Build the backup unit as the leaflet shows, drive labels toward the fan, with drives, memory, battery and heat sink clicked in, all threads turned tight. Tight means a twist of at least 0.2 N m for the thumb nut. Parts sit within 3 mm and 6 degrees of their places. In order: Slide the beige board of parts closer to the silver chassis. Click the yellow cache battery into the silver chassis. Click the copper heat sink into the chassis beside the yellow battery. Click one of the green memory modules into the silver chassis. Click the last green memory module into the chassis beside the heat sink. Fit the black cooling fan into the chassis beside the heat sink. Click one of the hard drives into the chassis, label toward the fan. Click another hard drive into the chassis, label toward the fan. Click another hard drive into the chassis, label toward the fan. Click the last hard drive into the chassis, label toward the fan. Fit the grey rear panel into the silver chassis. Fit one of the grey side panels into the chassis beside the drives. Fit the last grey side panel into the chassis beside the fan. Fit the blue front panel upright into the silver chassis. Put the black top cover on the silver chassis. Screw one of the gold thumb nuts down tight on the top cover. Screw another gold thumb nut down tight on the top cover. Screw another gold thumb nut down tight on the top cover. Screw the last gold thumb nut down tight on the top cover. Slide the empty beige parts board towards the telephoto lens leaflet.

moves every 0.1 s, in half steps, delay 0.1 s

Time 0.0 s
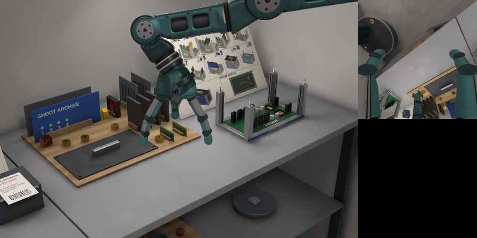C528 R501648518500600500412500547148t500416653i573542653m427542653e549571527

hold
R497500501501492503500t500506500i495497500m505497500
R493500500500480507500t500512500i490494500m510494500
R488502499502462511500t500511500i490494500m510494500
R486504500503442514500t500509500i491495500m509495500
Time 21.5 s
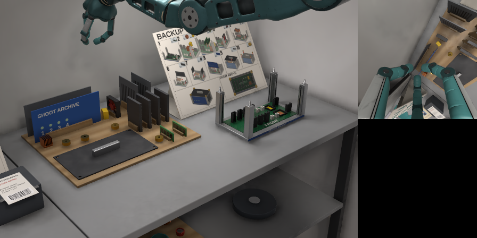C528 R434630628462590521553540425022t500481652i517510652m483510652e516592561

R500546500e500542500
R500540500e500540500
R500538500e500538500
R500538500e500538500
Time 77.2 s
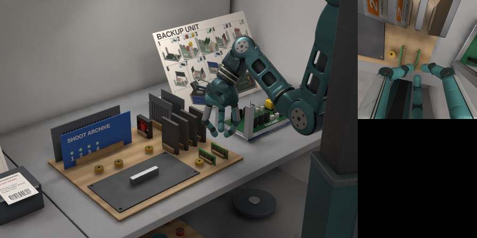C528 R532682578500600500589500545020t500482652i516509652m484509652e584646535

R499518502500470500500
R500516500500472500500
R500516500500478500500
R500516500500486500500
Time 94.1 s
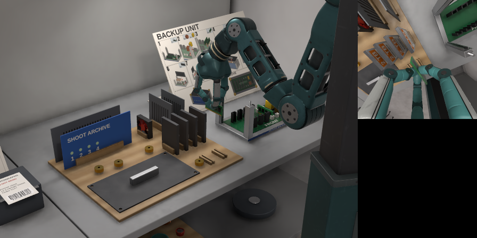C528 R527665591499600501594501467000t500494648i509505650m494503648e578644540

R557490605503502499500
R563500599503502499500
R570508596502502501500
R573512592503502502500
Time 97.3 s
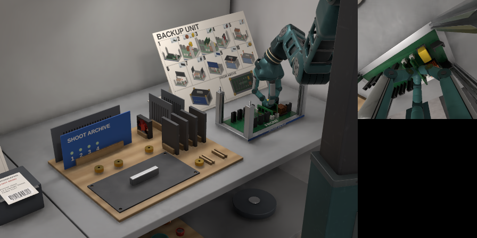C528 R575691643504600496592494462000t500494648i510505650m494503648e591631573

R500506500507498505500
R502506501505494506500
R502506501507496505500
R500508500505500503500
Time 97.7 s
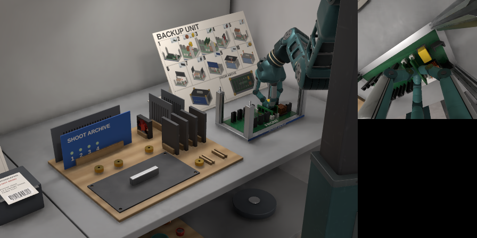C528 R575692642501600501593499463000t500494648i510505650m494503648e592633570

hold
hold
hold
R500512500
R500518500
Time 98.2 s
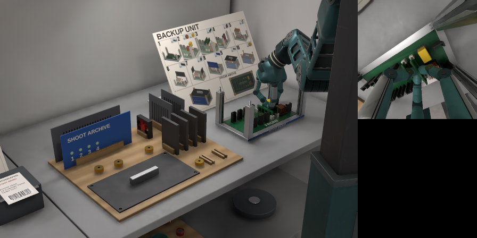C528 R576692642500600503593501463000t500494648i510505650m494503648e592634569

R500522500
R498524499
R498528499
R498534499
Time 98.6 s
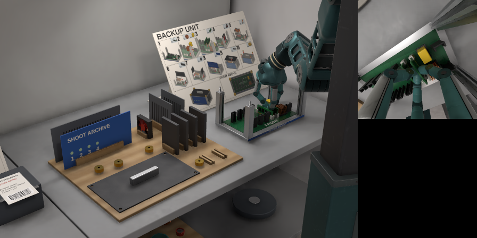C528 R576694642500600503593501463000t500494648i510505650m495503648e592634569

hold
R498534499
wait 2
R499534497
R501534496
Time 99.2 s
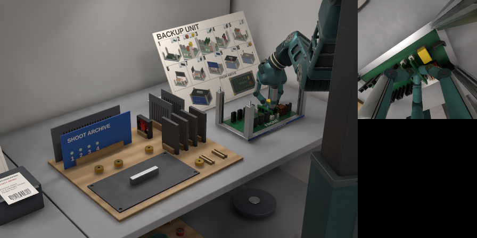C528 R576694642500600503593501463000t500494648i510506650m495503648e592634569

hold
hold
R499534497
R498534499
R497534501
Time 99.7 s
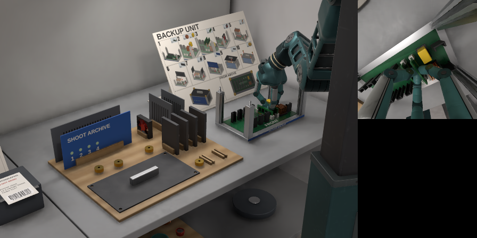C528 R576694642500600503593501463000t500494648i510506650m495503648e592634569

R496534502
hold
hold
R497534501
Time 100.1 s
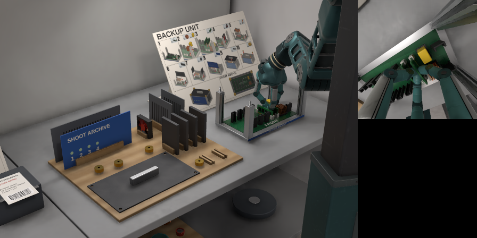C528 R576694642500600503593501463000t500494648i509505650m495503648e592634569

R498534499
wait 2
R500520500
R500506500t500518488m525486478
R500504500500500500500t500511492i478487484m517490486
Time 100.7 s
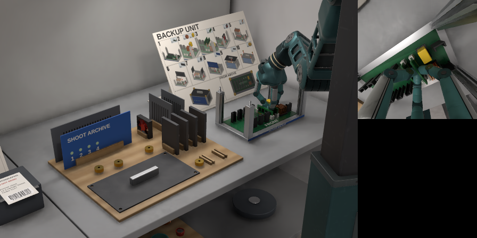C528 R576694642500600503593501463000t500494648i510506650m495503648e592634569

R500504500t500498500i494496496m502499498
Rt500488504i506503502m490506504
Rt500487505i508505503m488507505
Rt500487505i508505503m487508505
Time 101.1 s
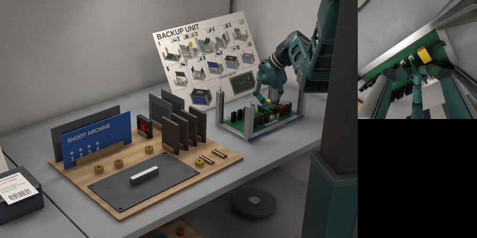C528 R576693642500600503593501463004t500490649i511506650m493504649e592635568

Rt500495502i505503502m487508505
Rt500499500i501501500m487507504
R500504493t500501499m488507504
R500494493t500501499m488507503
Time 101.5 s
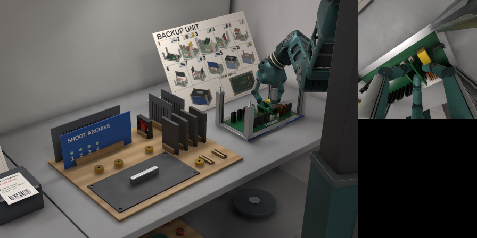C528 R576693643500600503593501463022t500479653i518510653m486508651e592634569

R499480494m488507503
R501466496m490506503
R504460501t500502500i498499500m499501501
R508470503t500505500i496498500m510494499
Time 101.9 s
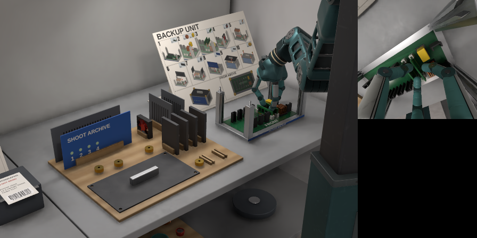C528 R576690643500600503593501463028t500480652i517510652m477513654e592634568

R508484506m514492498
Rt500505500i496498500m512493498
Rt500505500i496498500m506496499
R500500500i496498500m503498500
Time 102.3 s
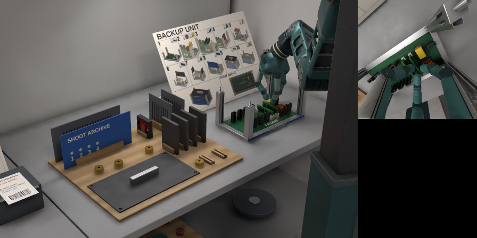C528 R577685643500600503593501463014t500485652i514508652m487507653e593634569

Rt500503499i495497498m505497498
R499500502t500501500i498499500m502499500
R494504508t500504500i496498500m504498500
R488508514498502499500m503498501
